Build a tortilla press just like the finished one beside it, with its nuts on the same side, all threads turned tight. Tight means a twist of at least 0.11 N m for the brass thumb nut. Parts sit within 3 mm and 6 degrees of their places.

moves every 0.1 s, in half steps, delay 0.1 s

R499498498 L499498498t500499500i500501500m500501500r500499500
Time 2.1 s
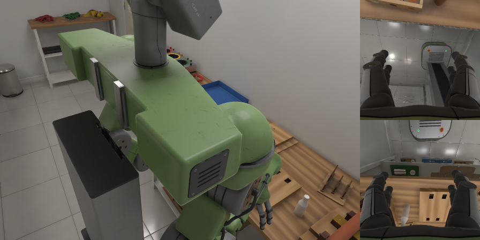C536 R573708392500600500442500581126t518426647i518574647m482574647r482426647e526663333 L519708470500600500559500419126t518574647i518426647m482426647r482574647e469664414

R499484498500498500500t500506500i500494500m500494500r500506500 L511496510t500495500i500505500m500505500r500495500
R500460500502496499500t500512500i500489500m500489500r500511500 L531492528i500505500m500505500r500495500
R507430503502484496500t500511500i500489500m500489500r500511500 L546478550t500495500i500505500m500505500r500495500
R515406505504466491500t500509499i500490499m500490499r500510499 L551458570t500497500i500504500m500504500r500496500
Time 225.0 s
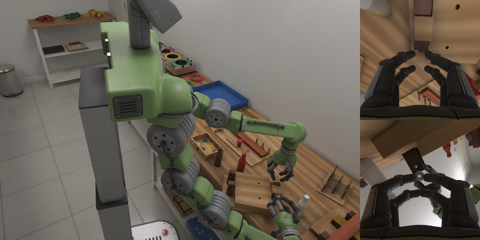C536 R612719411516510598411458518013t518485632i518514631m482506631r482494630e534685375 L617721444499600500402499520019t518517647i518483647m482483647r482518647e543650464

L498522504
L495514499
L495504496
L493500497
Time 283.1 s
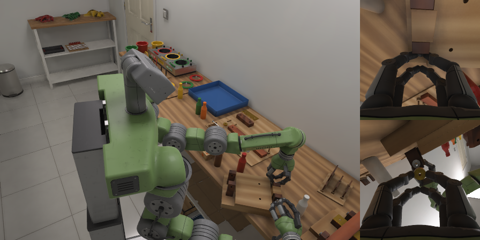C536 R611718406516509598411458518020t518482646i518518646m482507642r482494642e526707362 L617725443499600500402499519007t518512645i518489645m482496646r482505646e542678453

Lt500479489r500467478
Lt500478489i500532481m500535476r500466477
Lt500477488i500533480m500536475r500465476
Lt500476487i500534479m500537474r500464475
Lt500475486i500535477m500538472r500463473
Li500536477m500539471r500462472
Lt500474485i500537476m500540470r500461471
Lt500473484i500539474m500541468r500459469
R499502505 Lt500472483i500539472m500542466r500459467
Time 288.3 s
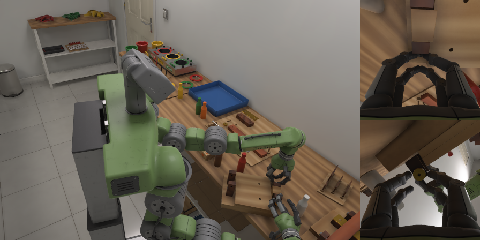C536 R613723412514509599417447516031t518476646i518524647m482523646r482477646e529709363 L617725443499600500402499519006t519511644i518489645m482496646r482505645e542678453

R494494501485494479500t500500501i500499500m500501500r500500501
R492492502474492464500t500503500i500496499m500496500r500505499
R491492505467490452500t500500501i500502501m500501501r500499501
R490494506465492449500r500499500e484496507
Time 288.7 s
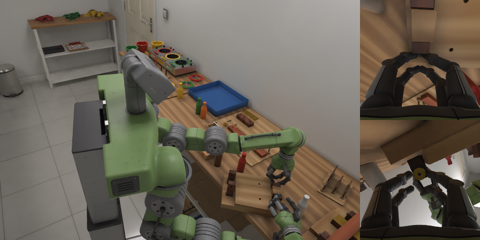C536 R612722412512523597406472518027t518478647i518521646m482521646r482480646e528708364 L617725443499600500402499519006t519511644i518489645m482496646r482505645e542678453

R489494504468496449500t500499500e475500508
R489494504477498458500i500501500e472506507
R490498503489500469500t500502500i500498500m500499500r500501500
R496498500496500481500t500505500i500494500m500495500r500505500 L498498501
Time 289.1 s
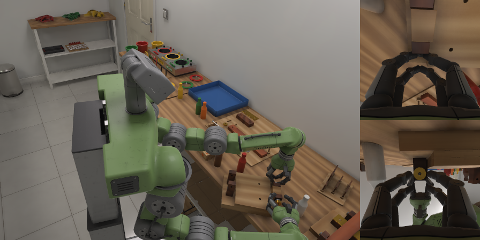C536 R611722413520534592402505519029t518478647i518523647m482522647r482478647e522709365 L617725443499600500402499519006t519511644i518489645m482496646r482505645e542678453

R497500499499500494500t500505500
Rt500505500i500494500m500495500r500505500
R498500501500500504500t500503499i500494498m500496499r500504499
R504500502506500534500t500508497i500487495m500490496r500510496
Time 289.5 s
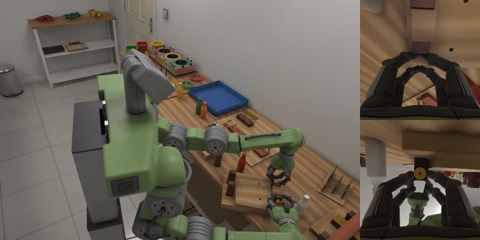C536 R611722412520534592402507519022t518481647i518520648m482517646r482483647e522709365 L617725443499600500402499519006t519511644i518489645m482496646r482505645e542678453

R513502502515500575500t500513494i500480491m500484493r500516493
R518504499520500600500t500514494
R517506497520500604500t500509497i500488496m500497499r500503499
R511504498514500578500t500503499i500494498m500502501r500498501
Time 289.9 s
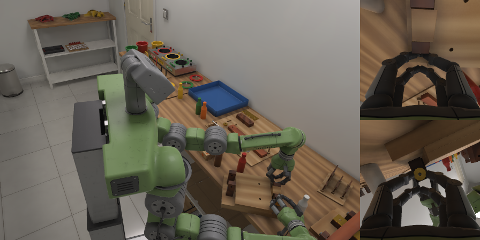C536 R614723412499528596418445515020t518482646i518518646m482506642r482494642e538701363 L617725443499600500402499519006t519511644i518489645m482496646r482505645e542678453

R503502501506500541500t500499500i500499500m500504501r500496501
R492496502496502486500t500499500i500501500m500504501r500496501
R483490503487502431500t500498500i500502500m500504501r500496501
R479490503481500402500t500498500i500502500m500504501r500496501
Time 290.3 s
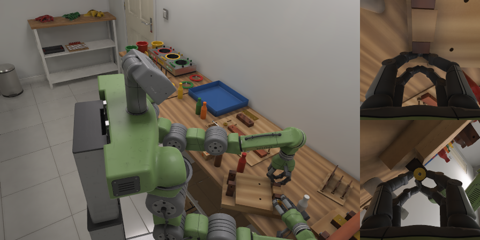C536 R613723412501530596415449517025t518480647i518520647m482510643r482489643e536702363 L617725443499600500402499519006t519511644i518489645m482496646r482505645e542678453

R477490504480498396500t501500500i500498500m500506503r500494503
R481494504484500419500t500502499i500497499m500504502r500496502
R489498502491500454500t500508498i500489497m500495499r500505499
R496498500497500483500t500513496i500483494m500486495r500514495
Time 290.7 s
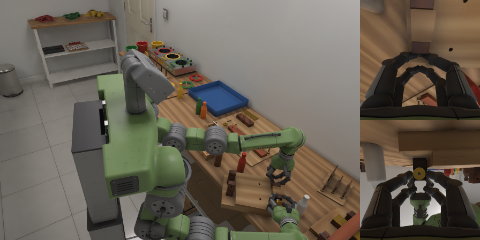C536 R611722413520535592402506519023t518480646i518519646m482514645r482486645e522710366 L617725443499600500402499519006t519511644i518489645m482496646r482505645e542678453

Rt500512496i500483493m500486494r500514494e506518499
R504500500508500533500t500512496i500482493m500490496r500511496e533500497
R512502500515500575500t500512496i500481493m500492497
R518506499520500600500r500508497
